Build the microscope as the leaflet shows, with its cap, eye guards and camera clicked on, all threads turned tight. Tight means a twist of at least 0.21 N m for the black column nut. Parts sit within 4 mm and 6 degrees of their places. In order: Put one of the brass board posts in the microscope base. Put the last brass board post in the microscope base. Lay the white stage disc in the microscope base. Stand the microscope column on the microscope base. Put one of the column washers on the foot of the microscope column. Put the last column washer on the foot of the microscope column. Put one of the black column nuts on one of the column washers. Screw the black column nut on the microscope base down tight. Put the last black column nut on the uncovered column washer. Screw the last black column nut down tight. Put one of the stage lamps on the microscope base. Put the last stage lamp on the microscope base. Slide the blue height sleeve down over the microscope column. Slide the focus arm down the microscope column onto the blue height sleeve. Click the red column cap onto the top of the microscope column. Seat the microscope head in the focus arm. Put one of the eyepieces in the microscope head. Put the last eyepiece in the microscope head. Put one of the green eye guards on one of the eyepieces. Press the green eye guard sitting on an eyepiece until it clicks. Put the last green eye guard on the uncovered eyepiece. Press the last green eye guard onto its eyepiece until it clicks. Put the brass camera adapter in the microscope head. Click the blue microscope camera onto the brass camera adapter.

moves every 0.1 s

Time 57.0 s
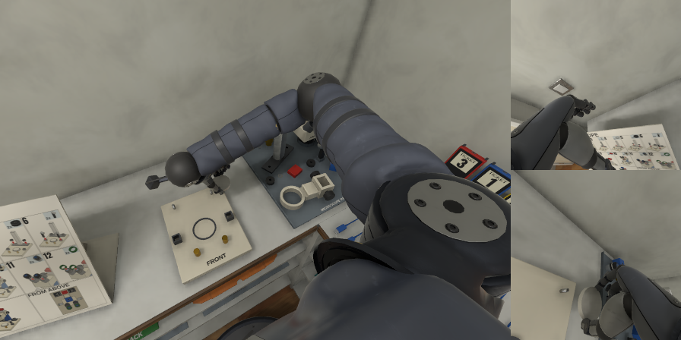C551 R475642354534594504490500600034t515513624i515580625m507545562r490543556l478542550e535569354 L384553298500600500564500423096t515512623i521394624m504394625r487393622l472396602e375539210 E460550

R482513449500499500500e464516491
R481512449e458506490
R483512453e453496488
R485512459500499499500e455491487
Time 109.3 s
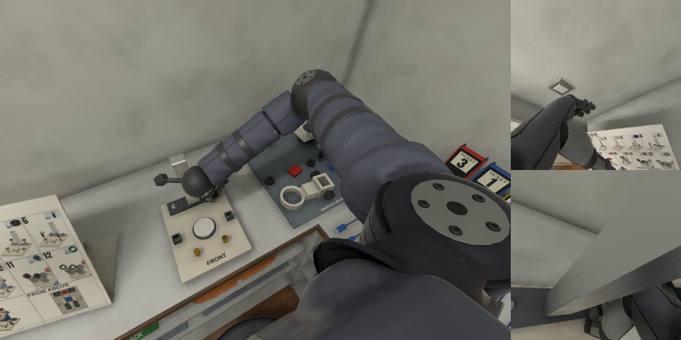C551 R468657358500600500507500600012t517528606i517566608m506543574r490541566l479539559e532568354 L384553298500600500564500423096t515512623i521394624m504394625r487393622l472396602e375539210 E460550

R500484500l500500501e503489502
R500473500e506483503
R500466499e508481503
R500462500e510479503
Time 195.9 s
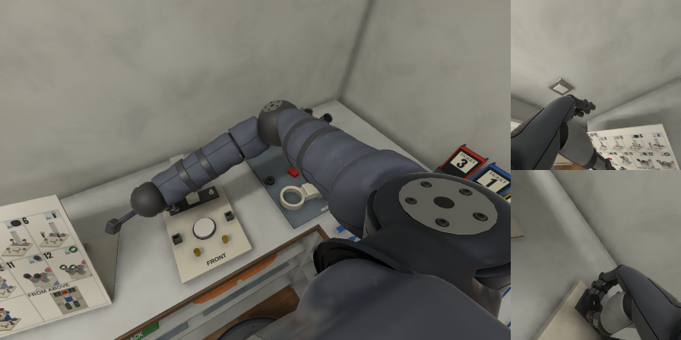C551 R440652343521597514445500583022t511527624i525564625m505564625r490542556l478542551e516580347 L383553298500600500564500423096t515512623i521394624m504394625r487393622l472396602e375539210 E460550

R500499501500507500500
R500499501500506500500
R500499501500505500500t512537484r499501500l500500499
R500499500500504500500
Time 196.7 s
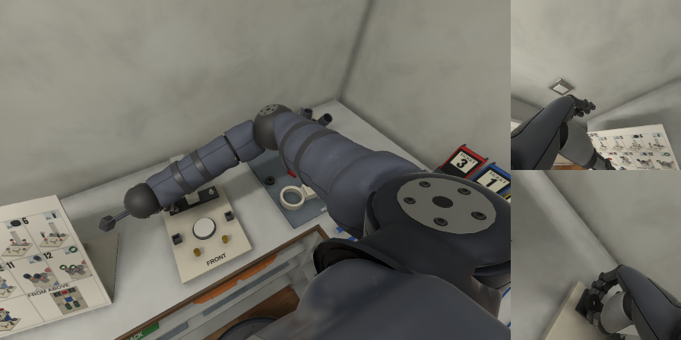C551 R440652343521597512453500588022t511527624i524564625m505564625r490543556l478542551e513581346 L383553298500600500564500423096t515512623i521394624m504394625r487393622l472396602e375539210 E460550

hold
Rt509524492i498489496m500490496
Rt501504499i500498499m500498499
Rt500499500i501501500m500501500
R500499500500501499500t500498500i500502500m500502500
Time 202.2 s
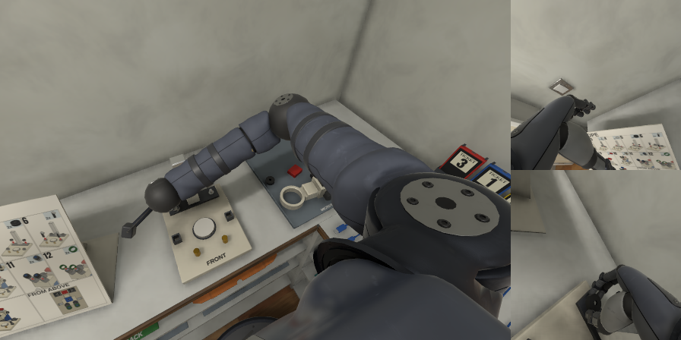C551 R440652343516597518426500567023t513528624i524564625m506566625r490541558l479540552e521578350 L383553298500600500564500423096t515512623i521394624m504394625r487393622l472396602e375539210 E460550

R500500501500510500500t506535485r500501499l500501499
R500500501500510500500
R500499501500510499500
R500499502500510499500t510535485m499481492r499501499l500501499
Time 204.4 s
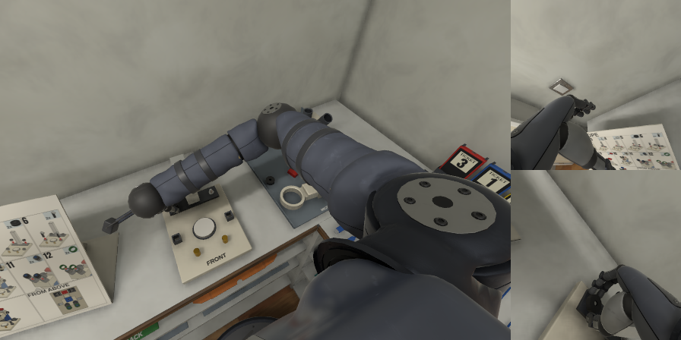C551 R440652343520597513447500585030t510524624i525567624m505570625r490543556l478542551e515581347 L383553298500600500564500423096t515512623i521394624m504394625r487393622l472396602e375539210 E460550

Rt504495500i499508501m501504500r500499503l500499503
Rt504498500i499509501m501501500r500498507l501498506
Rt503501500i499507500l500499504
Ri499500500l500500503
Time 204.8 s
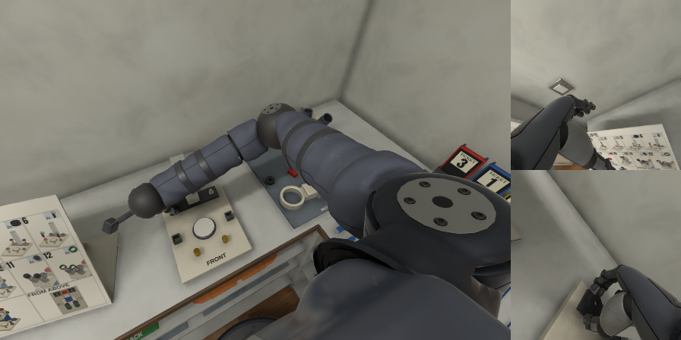C551 R440652343520597513447500585039t514521624i524577625m506572625r490540562l478540556e515581347 L383553298500600500564500423096t515512623i521394624m504394625r487393622l472396602e375539210 E460550

Ri500496500r500500502l500500502
Rr500500502
Rr500500502
Rt501499501i500502501m500499500l501500501
Rt500491502i498511502m499490494
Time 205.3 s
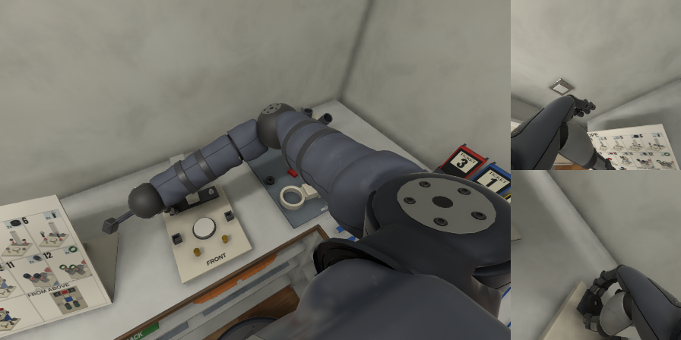C551 R440652343520597513447500585037t515521624i524573626m506572625r490540565l478540558e515581347 L383553298500600500564500423096t515512623i521394624m504394625r487393622l472396602e375539210 E460550

Rt500480501i495522501m499475476
Rt500473499i493527498m500474463r500500501l500499501
Rt501476497i494521496m502479457
hold
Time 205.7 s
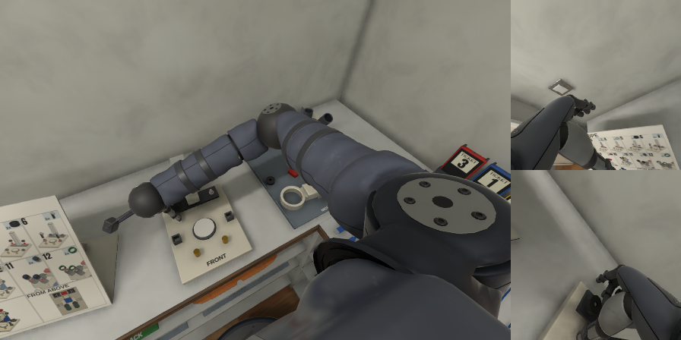C551 R440652343520597512447500585066t515493625i517603625m506545588r490540566l478539559e515581346 L384553298500600500564500423096t515512623i521394624m504394625r487393622l472396602e375539209 E460550

Ri498503499m500499488
Rm500500496
hold
Rt500503501i500499500
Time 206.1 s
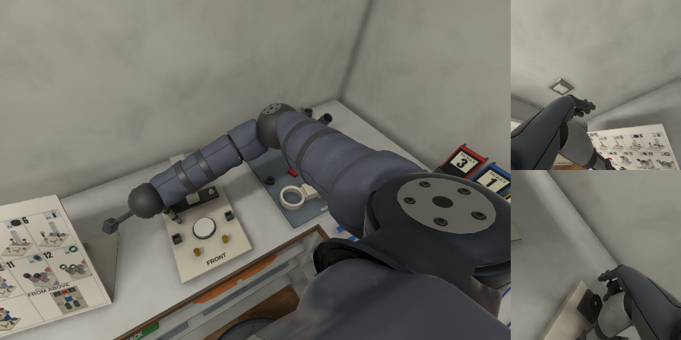C551 R440652343520597513447500585072t515488623i515605624m506544575r490540566l478539560e515581347 L383553298500600500564500423096t515512623i521394624m504394625r487393622l472396602e375539210 E460550

R500493499500501499500t500514502i500491502
R499482496t500516501i500485501
R503478487500501500500i500485501
R511482475500501501500t499509499i500489500
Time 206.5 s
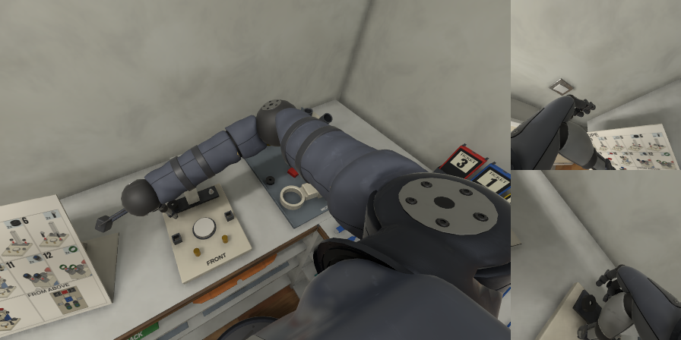C551 R440646341520597512448500585049t516503625i515590625m506544574r490540566l478539560e515579347 L383553298500600500564500423096t515512623i521394624m504394625r487393622l472396602e375539210 E460550

R519486464499501502500t499513500i500488500e503500501
R525486457498502503500t500513500i500488500e504501501
R531484463497502503500t500506500i500496500e510501503
R536482477497502503500t501517498i501485498m500500497r500500498l501501498e521499507
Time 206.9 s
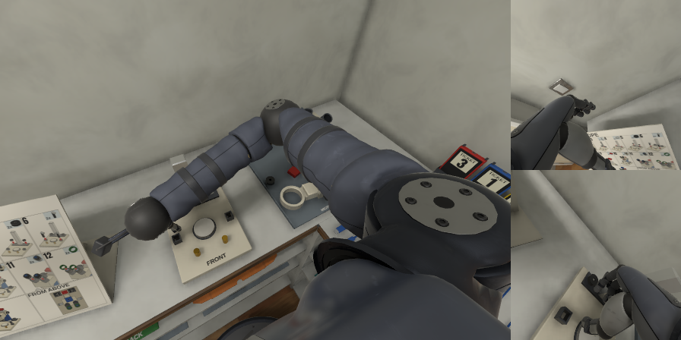C551 R450640325516598510450500586030t515516624i515578626m506544574r490540566l478539560e517579348 L384553298500600500564500423096t515512623i521394624m504394625r487393622l472396602e375539210 E460550

R540481497497502504500t500502500i500498500m500500499r500500501l501500500e536493512
R543480517497503504500t501506499i501491499r500500499e552486515
R544480530497503504500t500494501i499505501m500500502r500500501l500500501e565481514
R543481535497503505500e572479508
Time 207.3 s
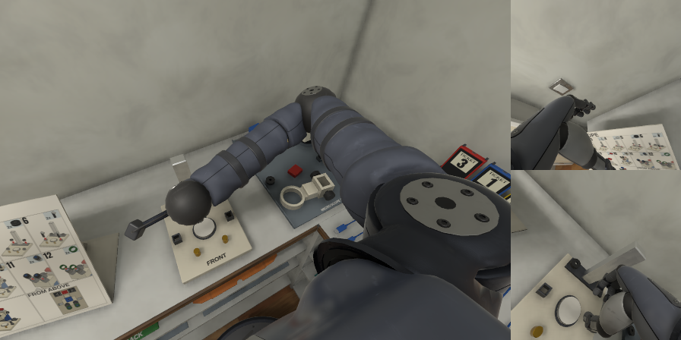C551 R467632329510599506453500588020t516523624i516570625m506543573r490540566l479539559e538574353 L383553298500600500564500423096t515512623i521394624m504394625r487393622l472396602e375539210 E460550

R542482536497502505500e574478500
R541481536497502504500e574477493
R541481535497502504500e571477485
R541481535498502504500
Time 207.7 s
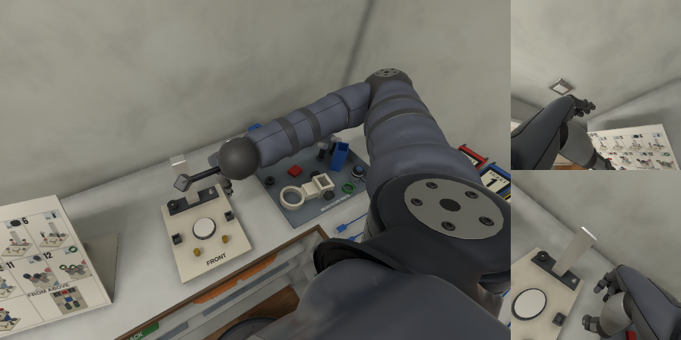C551 R485624344503600501456501590026t515518625i515575626m506544574r490540566l479539560e569565351 L383553298500600500564500423096t515512623i521394624m504394625r487393622l472396602e375539210 E460550

R541484536
R541488537499501501500
R541497537
R541508536
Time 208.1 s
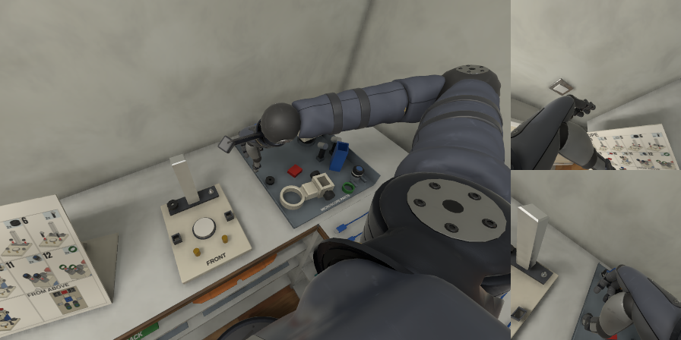C551 R502619359501600500457501590026t515518625i515575626m506544574r490540566l479539560e593558338 L383553298500600500564500423096t515512623i521394624m504394625r487393622l472396602e374539210 E460550

R536523530
R528537524
R518548516
R510553509
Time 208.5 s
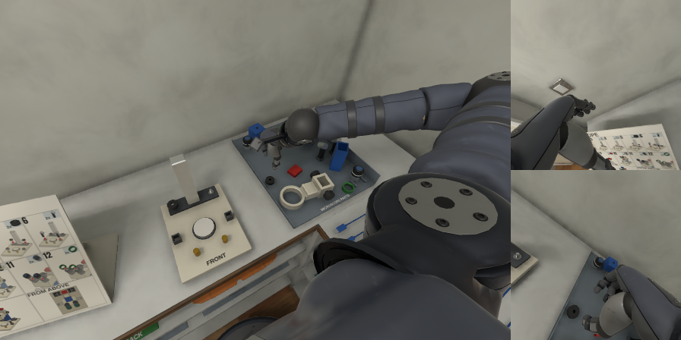C551 R514633370501600499457501590026t515518625i515575626m506544574r490540566l479539560e600558332 L383553298500600500564500423096t515512623i521394624m504394625r487393622l472396602e374539210 E460550

R504548504
R501537501
R501522499
R500508499
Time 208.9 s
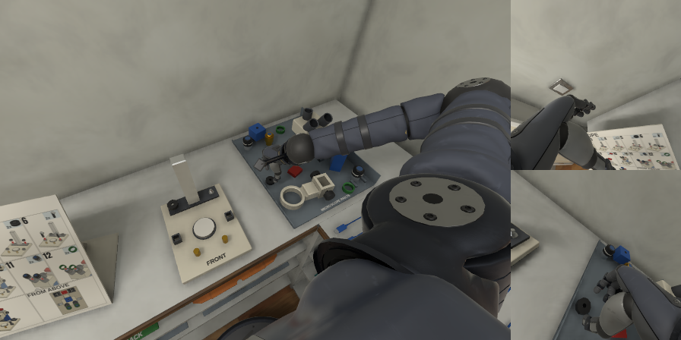C551 R516649370501600499457501590026t515518625i515575626m506544574r490540566l479539560e596562335 L383553298500600500564500423096t515512623i521394624m504394625r487393622l472396602e375539209 E460550

hold
hold
R500501500
R500509499501499500500
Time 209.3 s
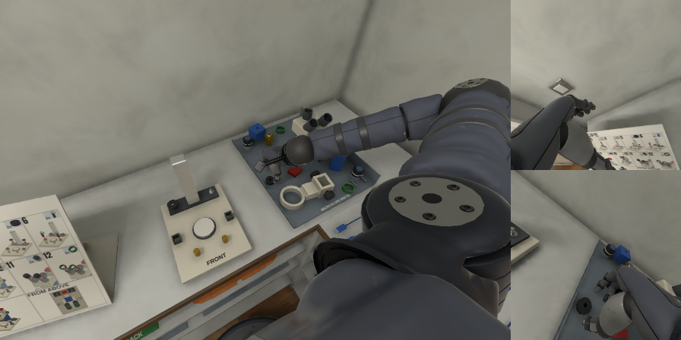C551 R516650371501600500457501590026t515518625i515575626m506544574r490540566l479539560e596562335 L383553298500600500564500423096t515512623i521394624m504394625r487393622l472396602e375539210 E460550

R499517498501499501500
R499518498e493502506
R500514499e494501505
R500506500e497502502
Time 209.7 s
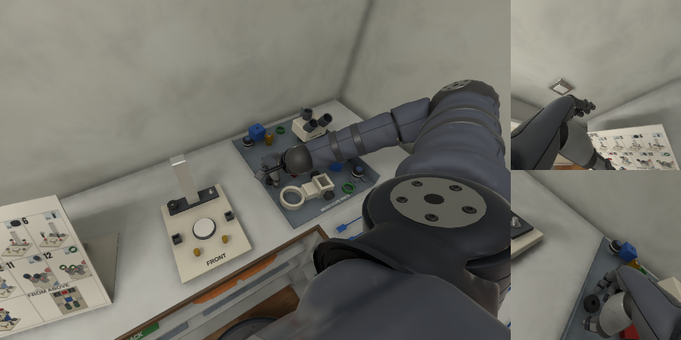C551 R515657370500600500456500590026t515518625i515575626m506544574r490540566l479539560e593564337 L384553298500600500564500423096t515512623i521394624m504394625r487393622l472396602e375539210 E460550

hold
hold
R500500500t500506500i500494500
Rt500514500i501486500
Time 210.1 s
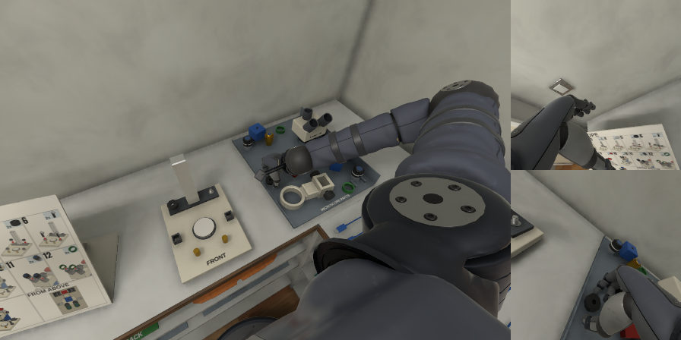C551 R515657370500600501456499590022t515521625i515572626m506544574r490540566l479539560e593564337 L383553298500600500564500423096t515512623i521394624m504394625r487393622l472396602e375539210 E460550

R500500500500499500500t500514500i501486500
Ri500492500
R500500500t501506498i501492497m500500499r500500499l500500499
Rt501512496i502486495m500500497r500500497l500500497
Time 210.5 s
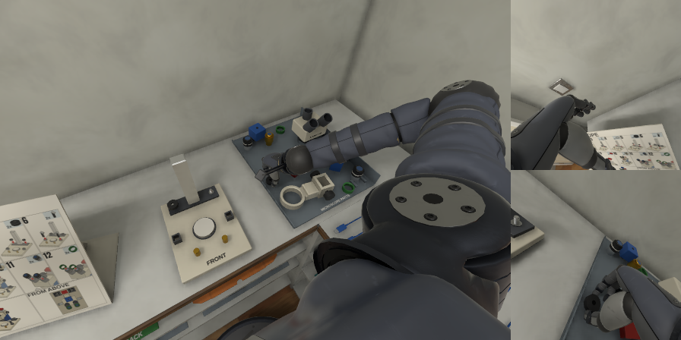C551 R515657370500600501455499590015t515526625i515567626m506544574r490540566l479539559e593564337 L383553298500600500564500423096t515512623i521394624m504394625r487393622l472396602e375539210 E460550

Rt502517494i503482493
Rm500500497r500500497l501501497
R500499500t502520494i502482495m500500497r500500497
R500495500m500500497r500500497l501501498
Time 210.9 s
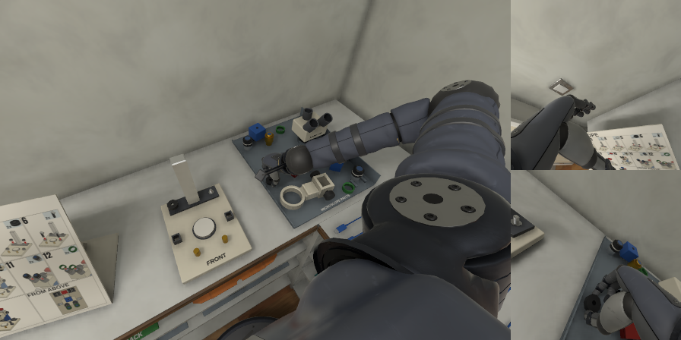C551 R515657370500600500455500590014t515526624i515566626m506544570r490540561l479540555e593564337 L383553298500600500564500423096t515512623i521394624m504394625r487393622l472396602e375539210 E460550

R500490500m500500497r500500497l500500498
R500486500
R500485500i503481494m500500497r500501497l500500498
R500486500
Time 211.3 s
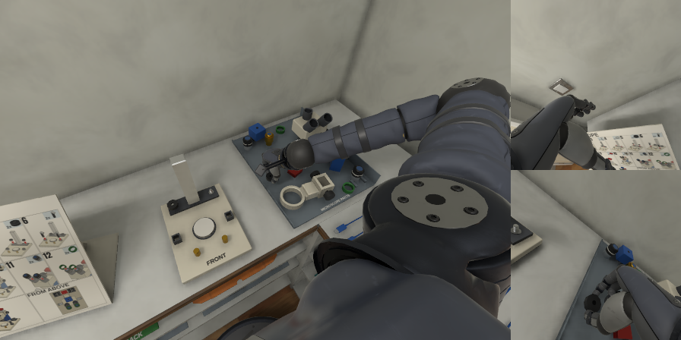C551 R515651370500600501455500590014t515526624i515566626m506544566r490541558l479540553e595562336 L383553298500600500564500423096t515512623i521394624m504394625r487393622l472396602e375539210 E460550

R500489500m500500497l500501498
R500494500m500500497r499501499
R500498500
hold
Rm500501499r500501499l500501499
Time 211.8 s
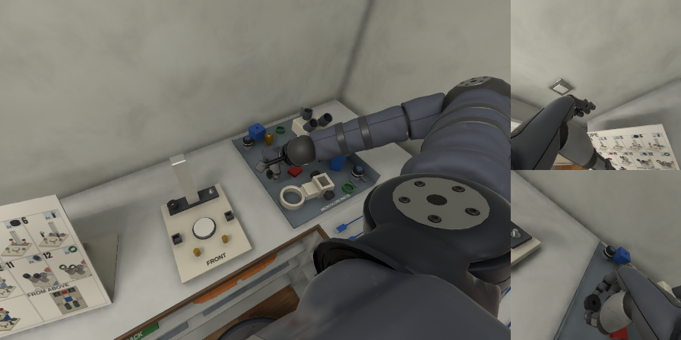C551 R515649370500600501455500590014t515526624i515566626m506544563r490542557l478541552e596561335 L383553298500600500564500423096t515512623i521394624m504394625r487393622l472396602e375539210 E460550

R498499499
R489493497
R478486494
R465482490
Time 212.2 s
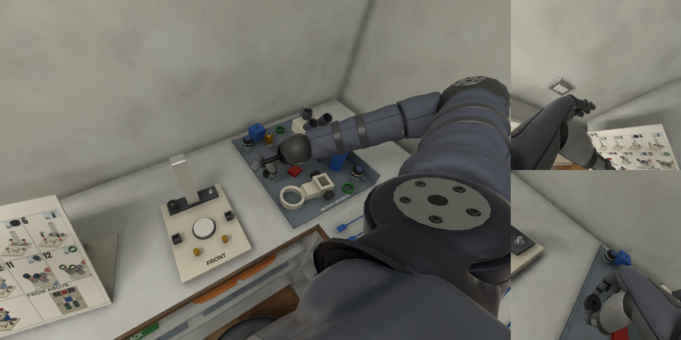C551 R511646369500600500455499590014t515526624i515566626m506545562r490542556l478542551e594562337 L383553298500600500564500423096t515512623i521394624m504394625r487393622l472396602e374539210 E460550

R456481488
R451484487
R449488486499501500500e456508524
R448491486
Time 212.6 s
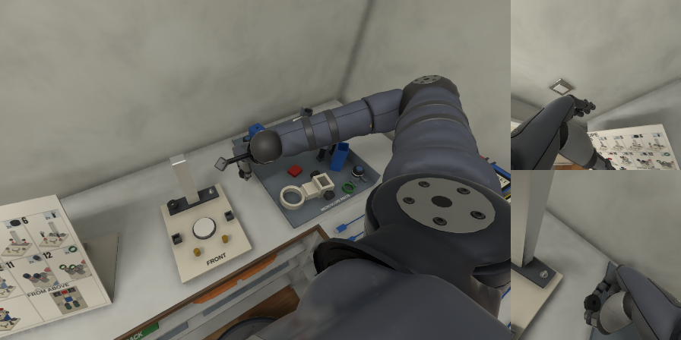C551 R494640364500600500456500590014t515526624i515566626m506545562r490542556l478542551e579566346 L383553298500600500564500423096t515512623i521394624m504394625r487393622l472396602e375539210 E460550

R449494486
R454504487
R461513489500500501500
R473520492
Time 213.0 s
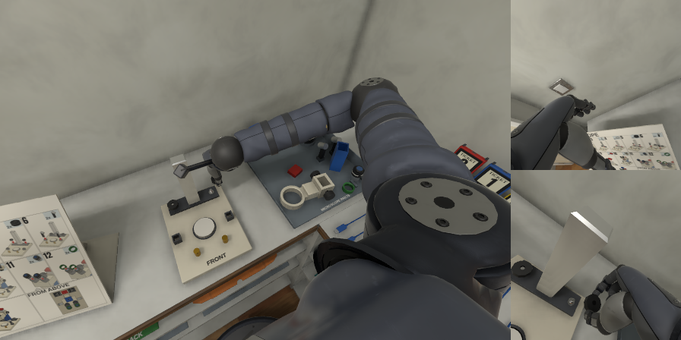C551 R471641359500600500456500590014t515526624i515566626m506545562r490542556l478542551e560572352 L384553298500600500564500423096t515512623i521394624m504394625r487393622l472396602e375539210 E460550

R485520495
R494513498e489505500
hold
hold
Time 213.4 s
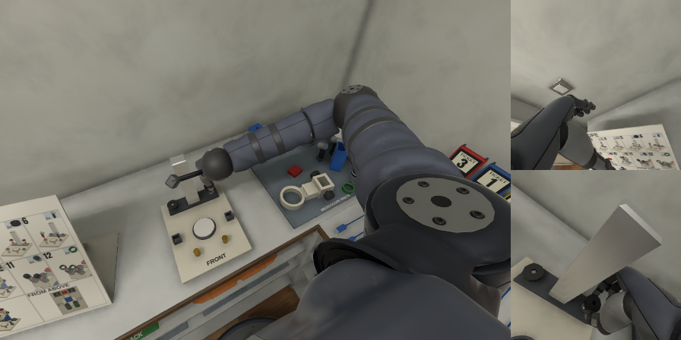C551 R467647357499600500456500590014t515526624i515566626m506545562r490542556l478542551e554575352 L383553298500600500564500423096t515512623i521394624m504394625r487393622l472396602e375539210 E460550

hold
R501501499
R501503499
R501504499500499501500
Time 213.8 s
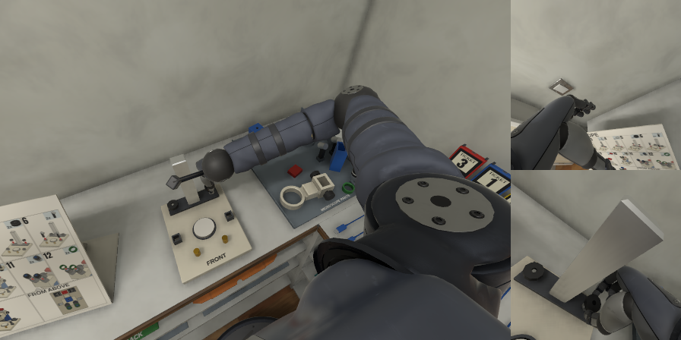C551 R467647357499600500456500590014t515526624i515566626m506545562r490542556l478542551e555575352 L383553298500600500564500423096t515512623i521394624m504394625r487393622l472396602e375539210 E460550

R501505499
R501505499500500500500
R500505500
R500505500
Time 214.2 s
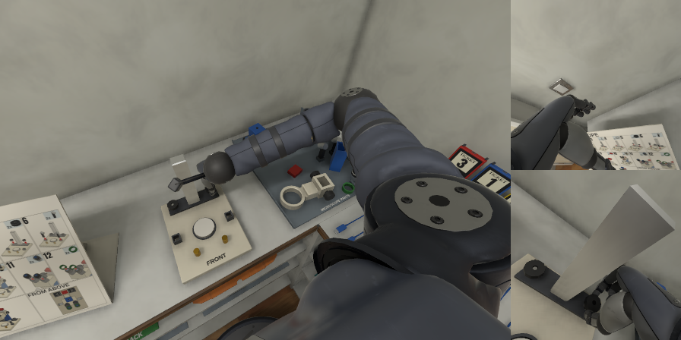C551 R467649357498600500456500590014t515527624i515566626m506545562r490542556l478542551e555576352 L383553298500600500564500423096t515512623i521394624m504394625r487393622l472396602e375539210 E460550

R500506500t501519495r500501500
R500504500
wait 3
Rt501516496i502484496m500500501
Rt500502499i500499499m500500502r500500502l500500501
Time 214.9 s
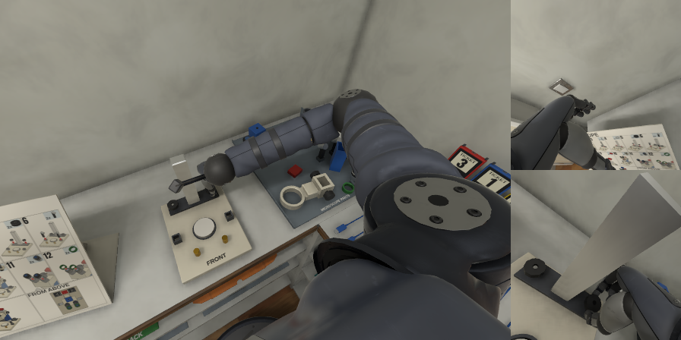C551 R467651357498600500456499590014t515526624i515567626m506545563r490543556l478542551e554577352 L383553298500600500564500423096t515512623i521394624m504394625r487393622l472396602e375539210 E460550

Rt500495500i500505500r500499502l500499502
Rt496496500i505504500m500500503r500499503
Rt489499500i511500500l501499502
R500500500t484505500i515495500m500500502r500500502
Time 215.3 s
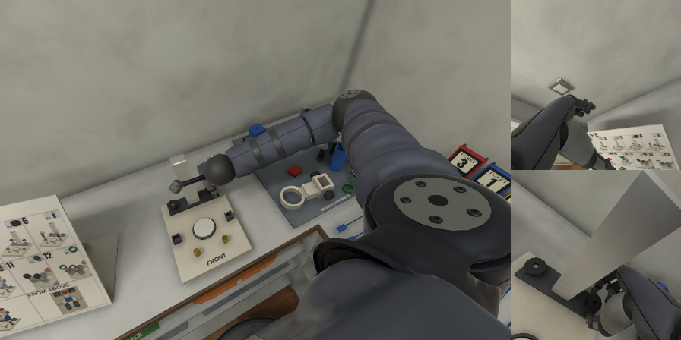C551 R467651357498600500456500590019t507523624i523570626m506545566r490542559l478541553e554577352 L383553298500600500564500423096t515512623i521394624m504394625r487393622l472396602e375539210 E460550

Rt486508500i513492500m500500502
Rt494510500i505491499r500500501l500500501
Rt505513500i496487498r500500501
Rt513517498i492484495l500500501
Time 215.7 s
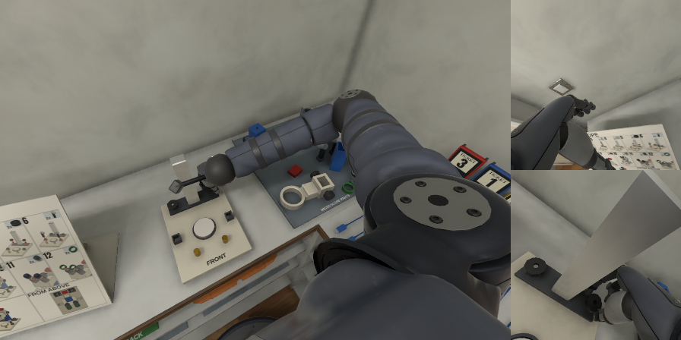C551 R467651357498600500456500590005t499533625i531560626m506545568r490542561l478541554e554577352 L383553298500600500564500423096t515512623i521394624m504394625r487393622l472396602e375539210 E460550

Rt516512499i492486495m500500501r500500501
hold
Rt515511498i492486495
Rt515513497i492486494
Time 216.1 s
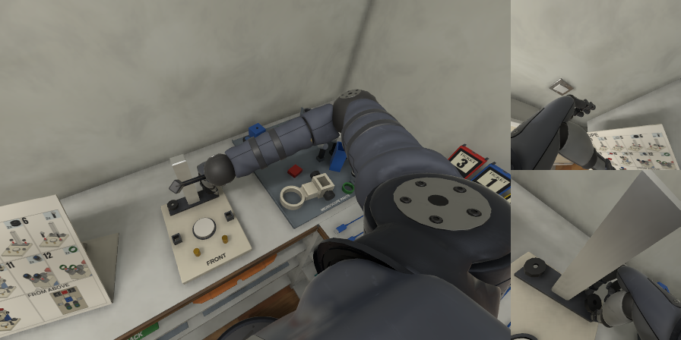C551 R467651357498600500456500590008t503530625i528562626m506545568r490542561l478541555e554577352 L383553298500600500564500423096t515512623i521394624m504394625r487393622l472396602e375539210 E460550

Rt515514496i492485494
Rt515516495i493485494l500500501
Rt514518494i494484493
Ri494483494r500500501
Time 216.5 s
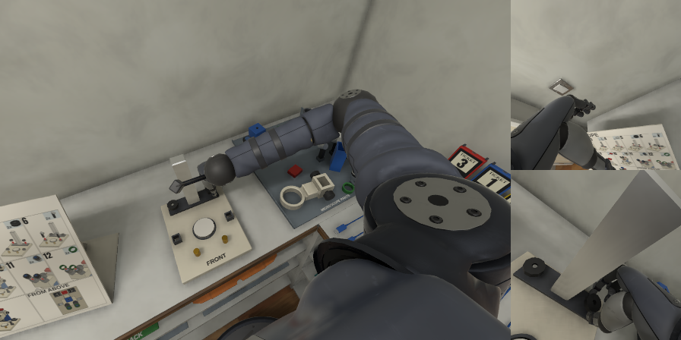C551 R467651357498600500456499590014t512526625i520566626m506545568r490542562l478541556e554577352 L383553298500600500564500423096t515512623i521394624m504394625r487393622l472396602e375539209 E460550

Rt510520494
Rt502500499i496500500
Rt499498499i499502500
Rt499496500i500504500
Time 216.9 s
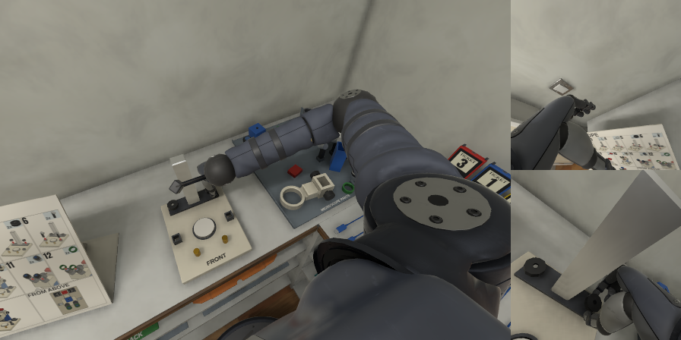C551 R467651357498600500456499590018t515524624i515569626m507545568r490542562l478541556e554577352 L383553298500600500564500423096t515512623i521394624m504394625r487393622l472396602e375539210 E460550

Rt497497500i502503500m500500501
Rt491499500i508500500
Rt486504500i514496500
Rt485508500i515492500
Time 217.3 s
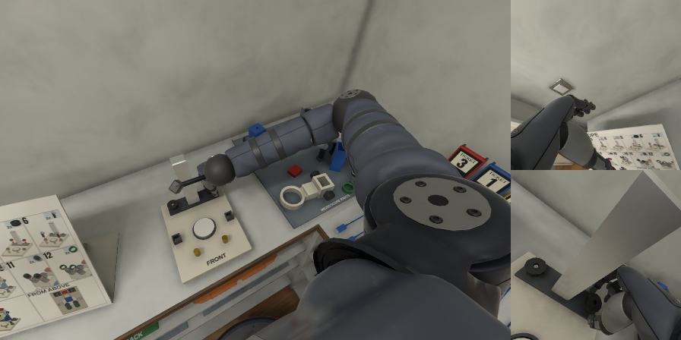C551 R467651357498600500456500590017t503524625i526568626m506545569r490542562l478541556e554577352 L383553298500600500564500423096t515512623i521394624m504394625r487393622l472396602e375539210 E460550

Rt491509499i509492499
Rt501511499i500489498
Rt510515499i493485496
Rt513516498i491483495
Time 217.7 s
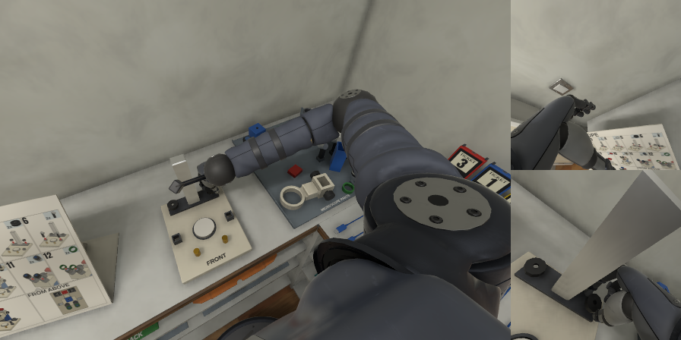C551 R467651357498600500456500590004t500533625i530559626m506545569r490542562l478541556e554577352 L383553298500600500564500423096t515512623i521394624m504394625r487393622l472396602e375539210 E460550

Rt515511499i492487495
Rt515511499
Rt515512498i492487494
Rt515513497
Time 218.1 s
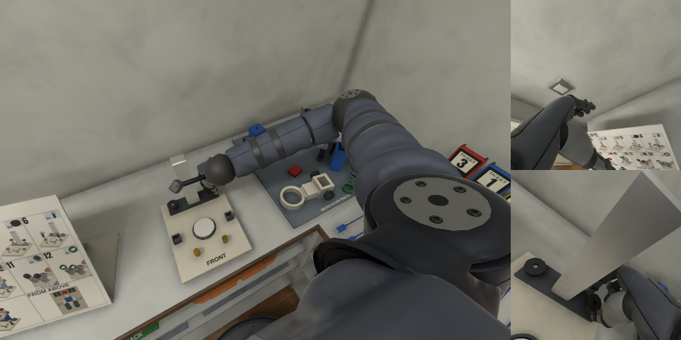C551 R467651357498600500456500590008t503530625i527562626m506545569r490542562l478541556e555577352 L383553298500600500564500423096t515512623i521394624m504394625r487393622l472396602e375539210 E460550

Rt515515496i492485494
Rt515516495
Rt514518494i494483494
hold
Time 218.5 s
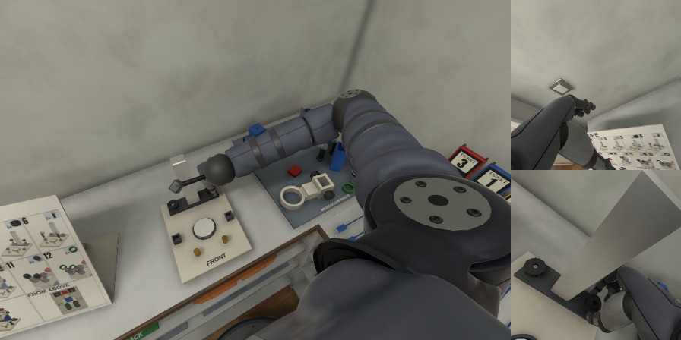C551 R467651357498600500456499590014t512526625i518566626m506545569r490542562l478541556e554577352 L383553298500600500564500423096t515512623i521394624m504394625r487393622l472396602e375539210 E460550

Rt510520494i498482494
Rt502499499i497501499
Rt501496499i499504500
Rt499496499i501504500
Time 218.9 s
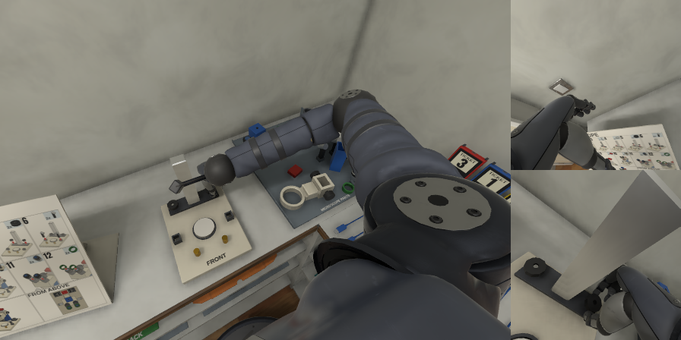C551 R467651357498600500456500590019t515524624i515570626m507545569r490542562l478541556e555577352 L383553298500600500564500423096t515512623i521394624m504394625r487393622l472396602e375539210 E460550

Rt494498500i506502500
Rt488502500i512498500
Rt484507500i515494500
Rt487508500i512492500
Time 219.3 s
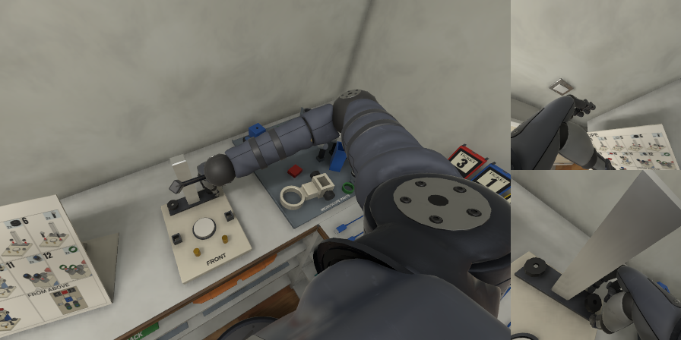C551 R467651357498600500456500590015t500526625i530567626m507545569r490542562l478541556e554577352 L383553298500600500564500423096t515512623i521394624m504394625r487393622l472396602e375539210 E460550

Rt496510500i503490499
Rt507514499i495486497
Rt514517498i491483495
Rt516511499i492486495
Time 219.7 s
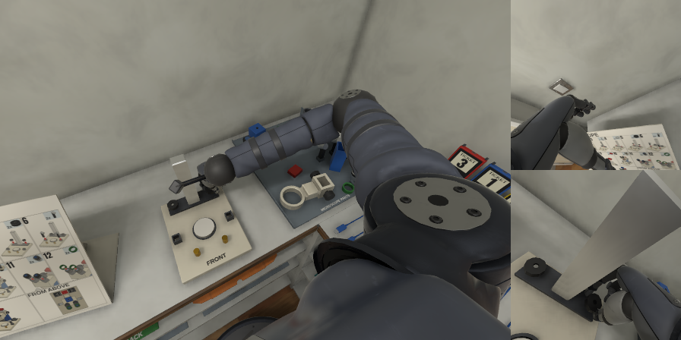C551 R467651357498600500456500590004t499534624i530560626m507545569r490542562l478541556e554577352 L383553298500600500564500423096t515512623i521394624m504394625r487393622l472396602e375539210 E460550

hold
Rt515512498i492487494
Rt515513497i492486494
Rt514515496i492485494
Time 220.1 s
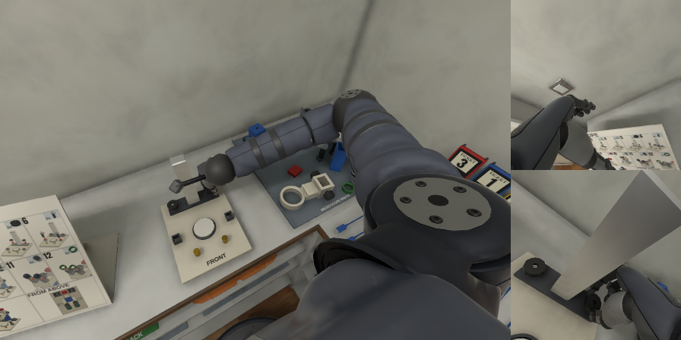C551 R467651357498600500456500590010t505529625i525563626m507545569r490542562l478541556e555577352 L383553298500600500564500423096t515512623i521394624m504394625r487393622l472396602e375539210 E460550

Rt514516495i493484494
Rt513518494
Rt512519494i496483494
hold
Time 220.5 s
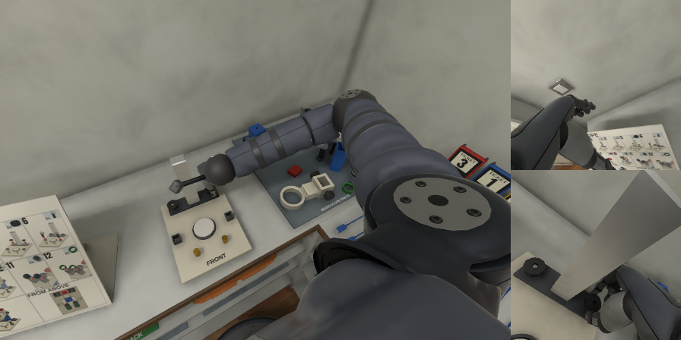C551 R467651357498600500456499590014t514526625i517566626m507545569r490542562l478541556e554577352 L383553298500600500564500423096t515512623i521394624m504394625r487393622l472396602e375539209 E460550

Rt502500499i496501499
Rt500497499i498503500
Rt500496499i500504500
Rt497497500i503502500
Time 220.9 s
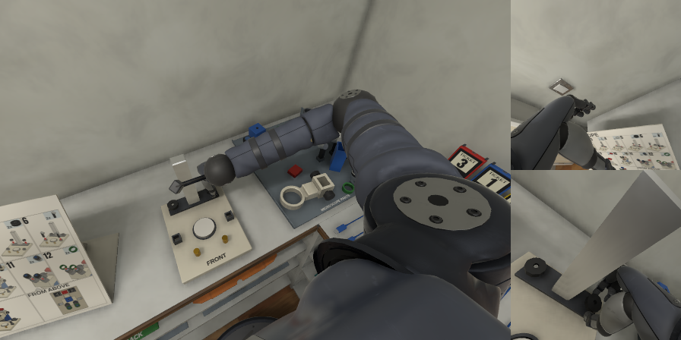C551 R467651357498600500456500590019t515523624i515570626m507545569r490542562l478541556e555577352 L383553298500600500564500423096t515512623i521394624m504394625r487393622l472396602e375539210 E460550

Rt490500500i509500500
Rt485505500i514496500
Rt485508500i514493500
Rt493509500i508491499
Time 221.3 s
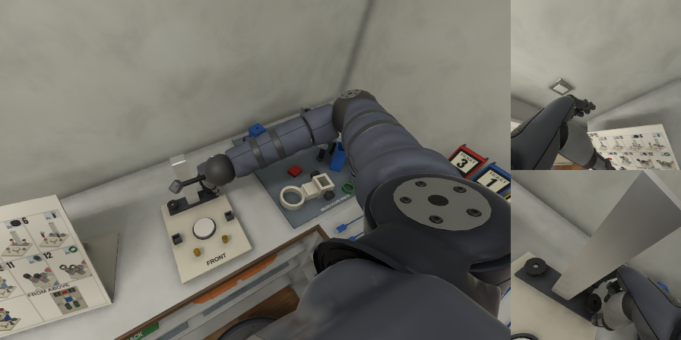C551 R467651357498600500456500590012t498528625i531565626m507545569r490542562l478541556e554577352 L383553298500600500564500423096t515512623i521394624m504394625r487393622l472396602e375539210 E460550

Rt503512500i498488498
Rt512516499i492484496
Rt514517497i491483494
Rt515511499i492486496
